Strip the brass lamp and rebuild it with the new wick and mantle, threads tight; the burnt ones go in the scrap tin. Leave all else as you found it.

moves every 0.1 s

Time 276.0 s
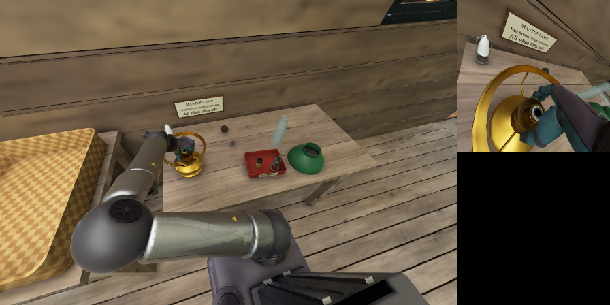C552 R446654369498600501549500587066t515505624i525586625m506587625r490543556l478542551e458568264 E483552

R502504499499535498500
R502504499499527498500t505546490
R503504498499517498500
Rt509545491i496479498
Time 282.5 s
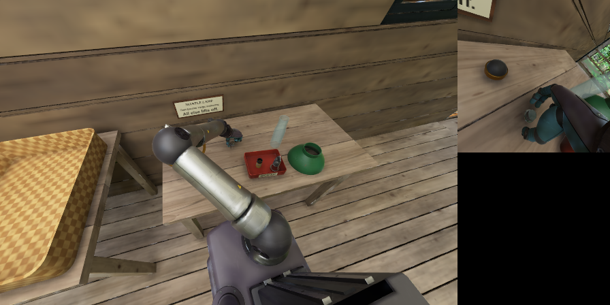C552 R507679408500600500572500569049t515514625i524579626m506578625r490541566l479539560e464580316 E483552

Ri500499500m500499500
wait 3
Rt500512500i500487500m500488500
hold
Rt500512500i500487500m500488500
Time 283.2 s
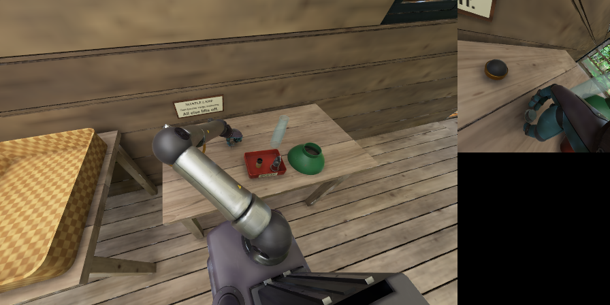C552 R507679408500600500572500569029t515524625i524568626m506568625r490541566l479539560e464580316 E483552

Rt500505500m500495500
R501499500500499500500t500505500m500496500
Rt500503499i499497499m500499499
Rt501508497i499495498m500498498r500500498l500501498
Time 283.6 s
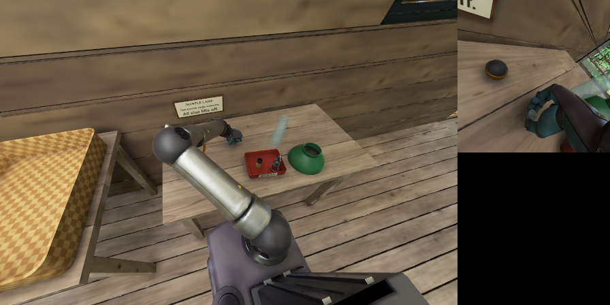C552 R507679408500600500572500570019t515529625i524562626m506563625r490541566l479539560e464580317 E483552

R501499499m500498499r500500497l500500497
R501493499t500507498i499496499m500495499
R500484499t500508498i499495499r500500497l500500498
R498469497501499500500t500507499i499496499r500500497l501501498
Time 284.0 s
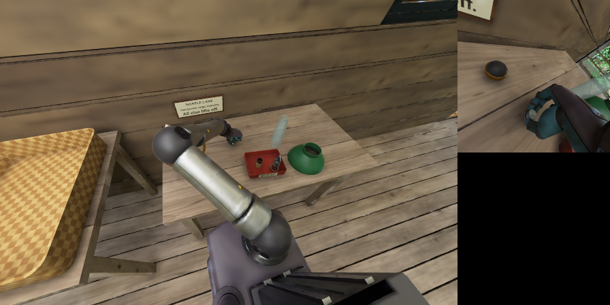C552 R507677408500600500571500570016t515531624i523560625m506563625r491540562l479539557e464579316 E483552

R494455494500497500500m500495498l501501498
R486441489500494500500r499500497l500501498e505467468
R478433484500491500500t501507498i500497499l500500498e507462459
R469430479500488500500e509461451
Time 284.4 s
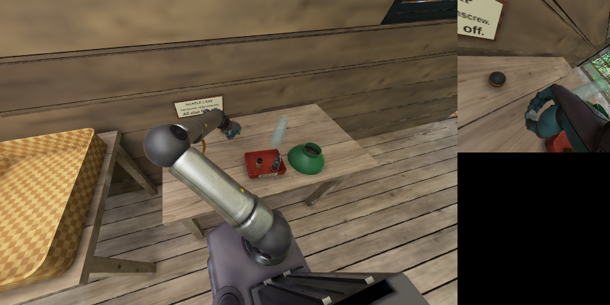C552 R502660406500600500567500574016t515531624i523560625m506563626r490540559l479540554e466568306 E483552

R464432474500487500500r500501498l500501498
R459436470500487500500t501508498m500494497
R456439468500488500500t502510497i499496499m500493497
R452443466499488500500r500501499l500501499
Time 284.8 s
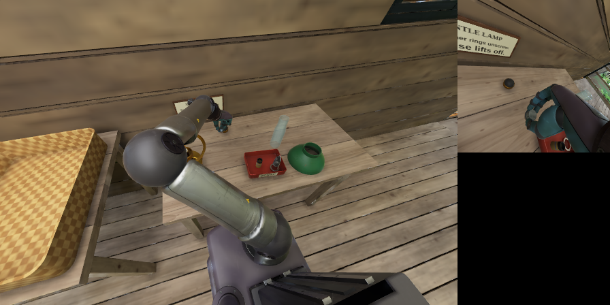C552 R489637397500600501555499583015t515531624i524559625m507563625r490541557l478541552e470556288 E483552

R448448464499488500500t502511497
R444454461499487500500i499495499m499492497r500501499
R442461459500487500500
R440474458500488500500
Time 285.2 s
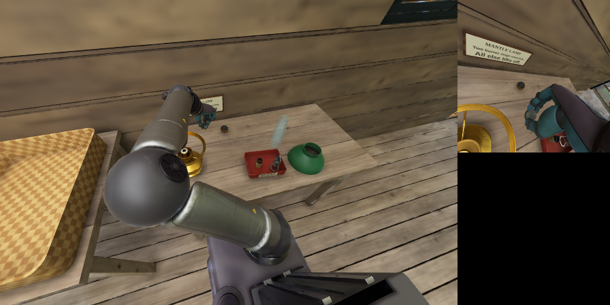C552 R470621384500600500543500590014t516532624i524559626m506561625r490542556l478542551e475550272 E483552

R441488458500488500500t500509498m500495498r500501500
R447509463499489500500t500508498i500496498m500496498e495506474
R457527469499490500500t500506499i500497499m500497499
R471544479500492501500t500505499i500498500m500498499
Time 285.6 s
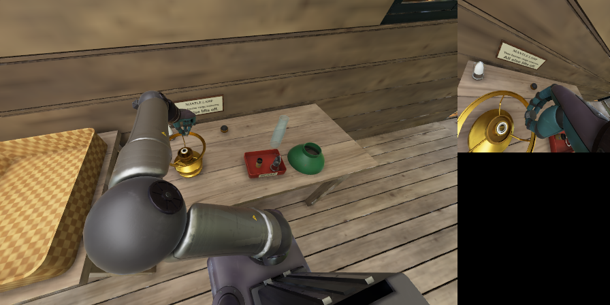C552 R451621372501600500530500595014t516531624i524559625m506561625r490543556l478542551e474551263 E483552

R482553486500494501500t500504499i499499500r500499501l501499501
R492548493t499503499r500499502l501499502
R497536497i500499499m500498499r500499503l501499503
R500520499t500502500m500499500r500499503
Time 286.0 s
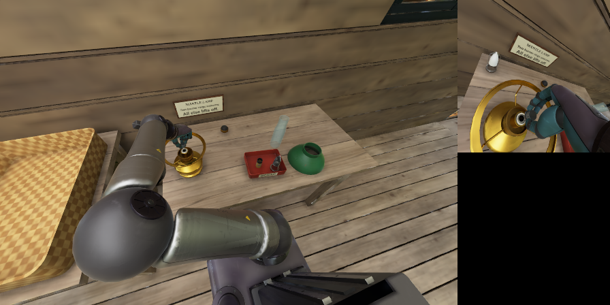C552 R447637369500600500525500597015t515530624i524559625m506561625r490542558l479541553e469556262 E483552

Rt500503500m500498500r500499503l500499502
Rt500506499m500497499
Rt500505499r499500500
R502499499500499500500
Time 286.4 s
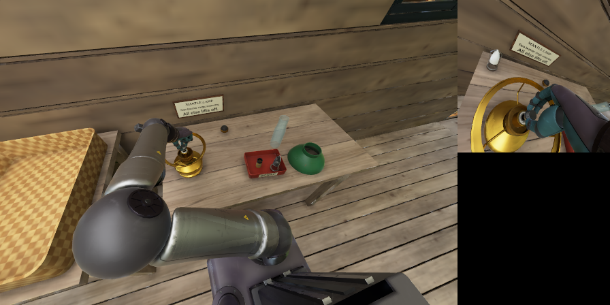C552 R446640369500600500525500597015t515531625i524559625m506561625r490541561l478540555e469556263 E483552

Rt500503499
Rm500498499r500500501
R501499500t500502499l501500501
Rr500500502l501500502
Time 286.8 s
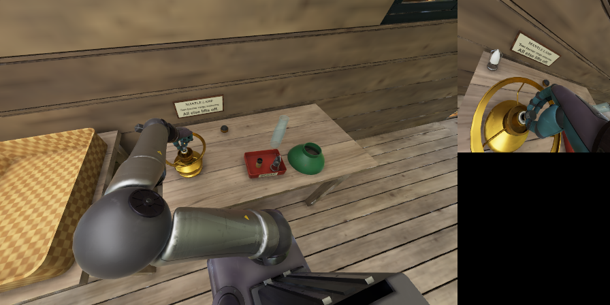C552 R447640369500600500525500597015t515530624i524559625m506561625r490541561l478540555e469556263 E483552

Rt500504499
Rt501507498i499498500m500497499l501500500
Rt501510498i499497500m500495499r500501497l500500498
R501501500500500501500i499496499
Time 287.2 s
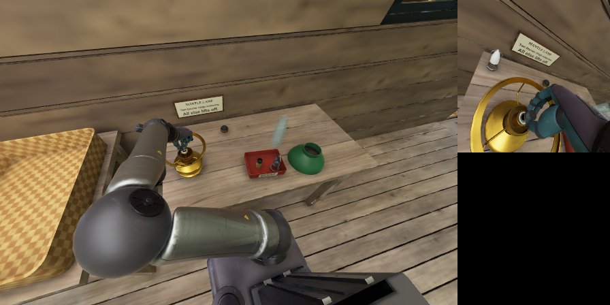C552 R447640369500600500525500597014t515531624i524559626m506561625r490541562l479540556e469556263 E483552

R500504500499500502500t500508498l500500498
R500508501499500503500t500505498i499497499m500496498r500501497l501501498
R500509501t500504499i500499500m500497499r500500499l500501498
R500510500t500503499m500498499l500501500
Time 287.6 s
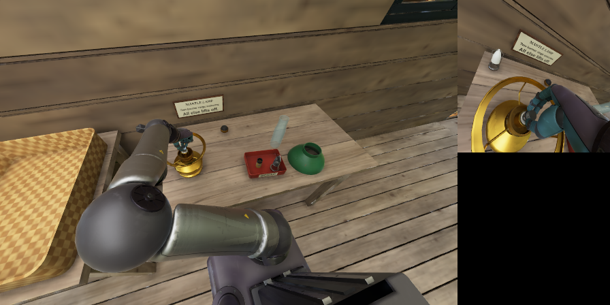C552 R446642369498600499524501597014t515531624i524559626m506561625r490542558l479541553e469556264 E483552

R501509499t500503500r500499502l500500502
R501507499i500499500r500499503l501499502
Rt500502500r500499503l501499502
Rm500499500l501499502
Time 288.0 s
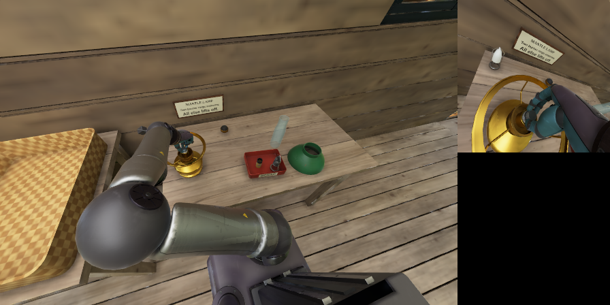C552 R446644369497600499525501597015t515530625i524559626m506560625r490541561l479540555e468557265 E483552

Rr500500502
Rl500500502
hold
Rt500502499r500500501
Rt500501500r500499500l500500499
Rt500499500i500501500m500501500r500500499
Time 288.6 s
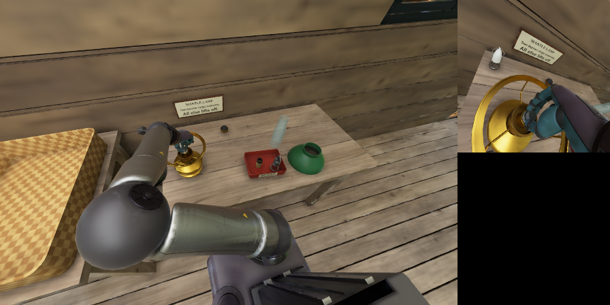C552 R446644369497600499525501597015t515529625i524559626m506560624r490541564l479539558e468557265 E483552

Rt500497500i500504500m500504500
R501500499500499500500t500495500i500506500m500506500
R501494499t500487499i500517499m500518501r500500502l501500501
R501485499t500490499m500519501l500500502
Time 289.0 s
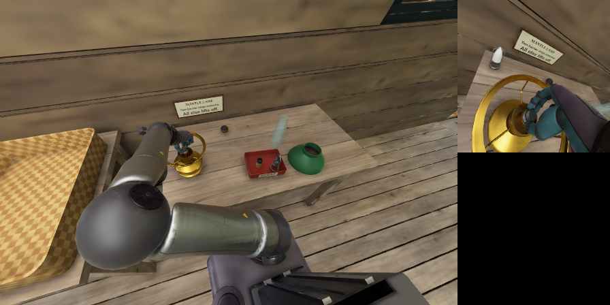C552 R446644369498600499524501597030t515522625i524567626m506569625r490541563l479539557e468556264 E483552

R500472500500497500500t500495500i500509500m500509501r500500502l500500502
R498461502500492500500m500500501r500500502
R492460505500482500500m500497500
R486464508501472500500
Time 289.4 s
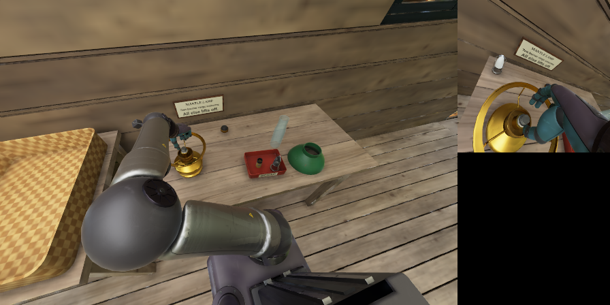C552 R445634370498600499515501599044t515517625i524576626m506577626r490541566l478539559e474551265 E483552

R481473511501465500500
R476479513501462500500
R473486515501461501500
R471490516501461501500
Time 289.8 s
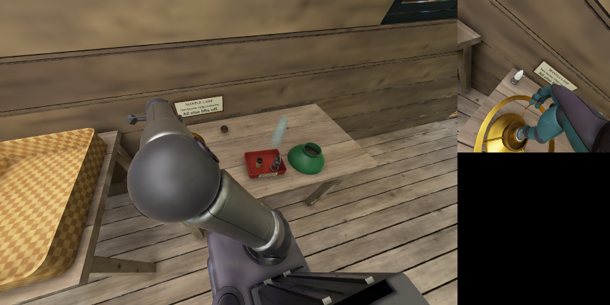C552 R437626374499600499474501596044t515517625i524576626m506576625r490541566l478539559e486543275 E483552

R471494516501461501500
R471497516501461501500e513502548
R471501516501460501500e508507549
R470505516501460501500
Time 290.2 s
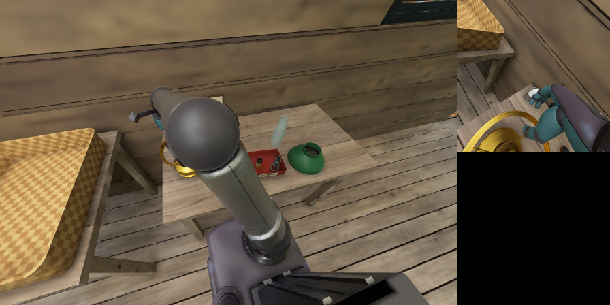C552 R427625379500600499434500575044t515517625i524576626m506576625r490541566l478539559e492542291 E483552

R471509516501461501500
R472512516500461501500
R473515515500461501500
R474518514500461501500
